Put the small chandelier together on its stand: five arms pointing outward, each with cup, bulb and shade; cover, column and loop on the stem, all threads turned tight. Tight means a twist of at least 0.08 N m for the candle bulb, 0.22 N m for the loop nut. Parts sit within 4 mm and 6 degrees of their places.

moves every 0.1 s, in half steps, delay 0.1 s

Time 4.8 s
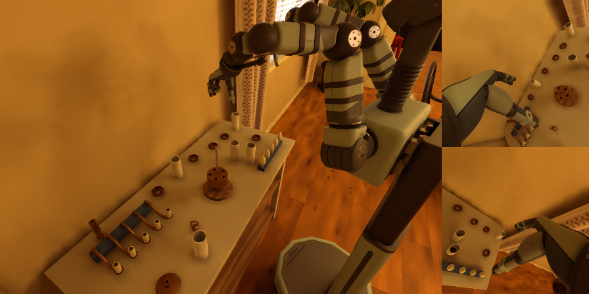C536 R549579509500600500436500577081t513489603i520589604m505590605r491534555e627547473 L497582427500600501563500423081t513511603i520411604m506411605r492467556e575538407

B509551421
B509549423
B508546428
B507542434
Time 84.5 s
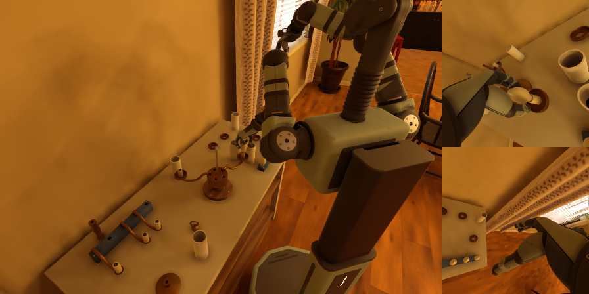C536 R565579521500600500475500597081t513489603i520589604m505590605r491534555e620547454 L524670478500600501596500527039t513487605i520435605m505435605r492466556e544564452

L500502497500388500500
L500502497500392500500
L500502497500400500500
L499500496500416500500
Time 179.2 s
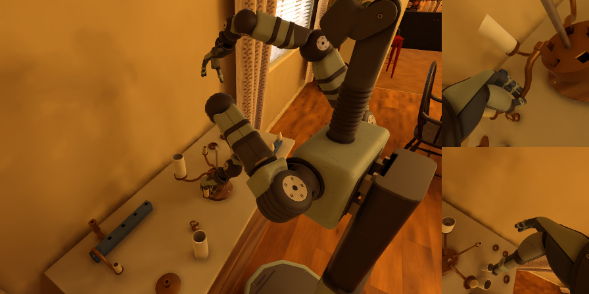C536 R489579465500600500430500571081t513489603i520589604m505590605r491534555e570546434 L483687420497600502596504472007t512472604i520451605m505452605r492464547e498578399

L501500502
L504502502
L504502499
L503502498
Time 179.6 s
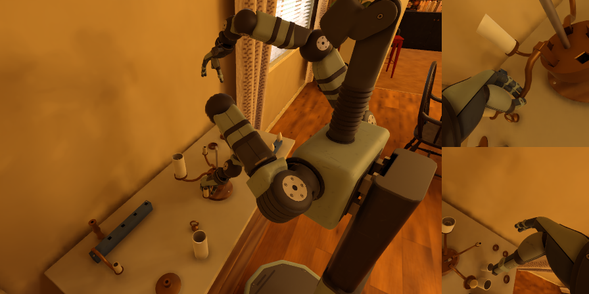C536 R489579465500600500430500571081t513489603i520589604m505590605r491534555e570546434 L483688420497600502596504472007t512472604i520451604m505452606r492464547e498579399

L502502496
L502504496
hold
L500500497
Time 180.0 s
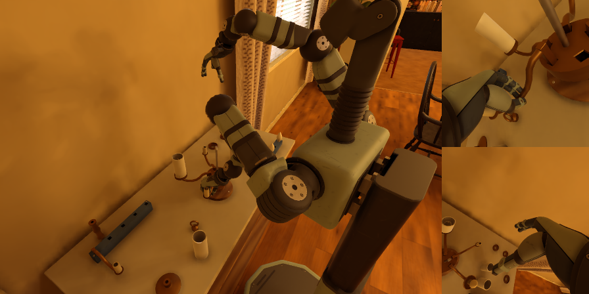C536 R489579465500600500430500571081t513489603i520589604m505590605r491534555e570546434 L483689420497600502596504472007t512472604i520451605m505452606r492464547e498580399

hold
hold
hold
Lt500493498i499503499m500504498
Lt499500500i499500500m500501500
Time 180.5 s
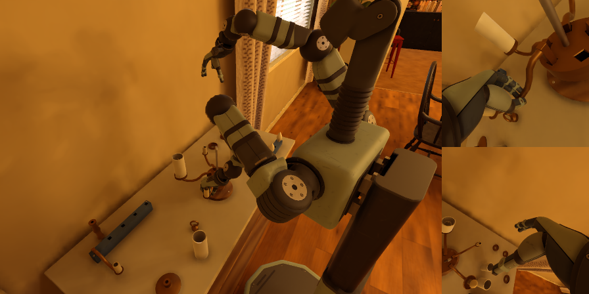C536 R489579465500600500430500571081t513489603i520589604m505590605r491534555e570546434 L483689420497600502596504472007t512472604i520451605m505452606r492464547e498580399

Lt500501500i500499500m500499500
Lm500499500
Lt500501500i501497500m500497500r500501501
Lt500505500i500493501m500492500r500501504
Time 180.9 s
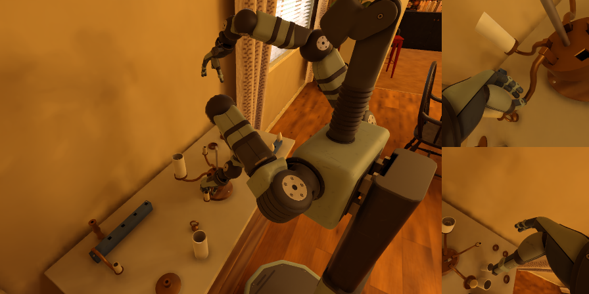C536 R489579465500600500430500571081t513489603i520589604m505590605r491534555e570546434 L482689420497600502596504472009t512473604i519451604m505452606r492464547e498580399

Lt500507500i500492501m500491500r500501504
Lt501505500r500501505
Lr500501505
hold
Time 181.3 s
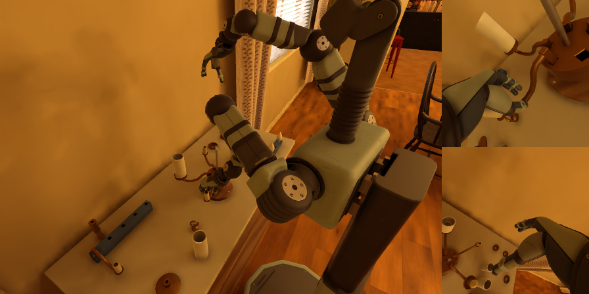C536 R489579465500600500430500571081t513489603i520589604m505590605r491534555e570546434 L483689420497600502596504472023t512479604i520443605m505443606r492466551e498580399

L502494499r500500503
L502484499m501500500
L502464499
L503438500
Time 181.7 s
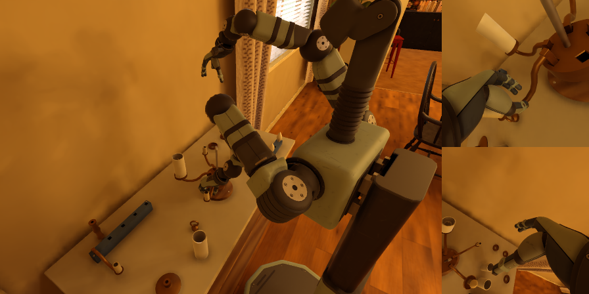C536 R489579465500600500430500571081t513489603i520589604m505590605r491534555e570546434 L482688420497600502596504472025t513479604i520442605m505442606r492466555e498579399

L507430510
L515442526499500498500
L526462548498500497500
L534484569498500497500
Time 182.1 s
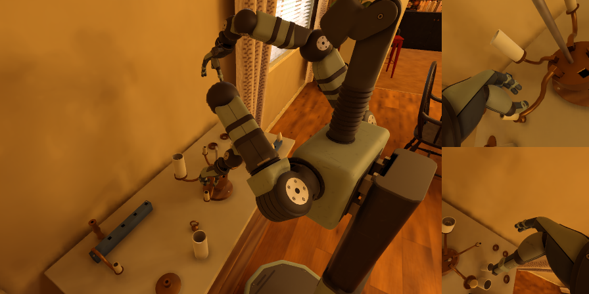C536 R489579464500600500430500571081t513489603i520589604m505590605r491534555e570546434 L484675423497600502596503472025t513479604i520442605m506442606r492466556e500568394

L537502572498500497500e519524526
L533512560e504536525
L520516537499500498500e496536518
L508522514
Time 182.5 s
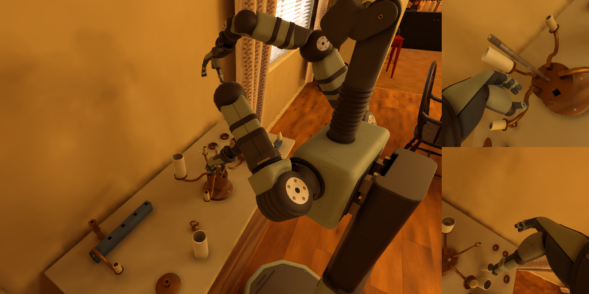C536 R489580465500600500430500571081t513489603i520589604m505590605r491534555e570546434 L491674437499600500596500472025t513479604i520442605m506442606r492466556e504571398

L503526500
L500526497e490528510
L502524499e482530506
L502522499e484530505
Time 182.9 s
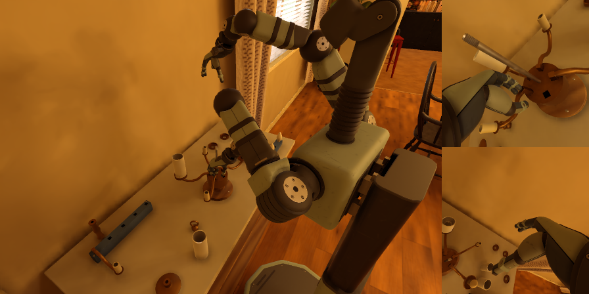C536 R489579465500600500430500571081t513489603i520589604m505590605r491534555e570546434 L492680439500600500596500472025t513479604i520442605m506442606r492466556e504577401

L502518499e488526504
L500510497e494514502
L503504498
hold
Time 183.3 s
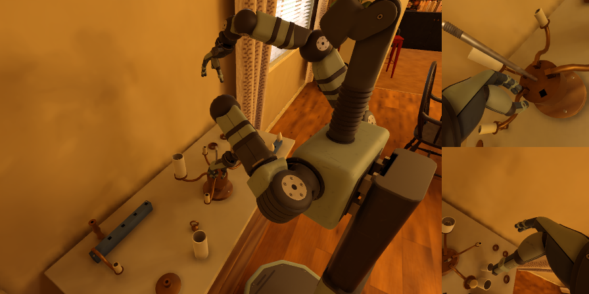C536 R489579465500600500430500571081t513489603i520589604m505590605r491534555e570546434 L491683439500600500596500472024t513479604i520443605m506442606r492466556e501581401

L503504498
Li501499500
hold
Li501498500
L503504498
Li500498501
Li500498501
hold
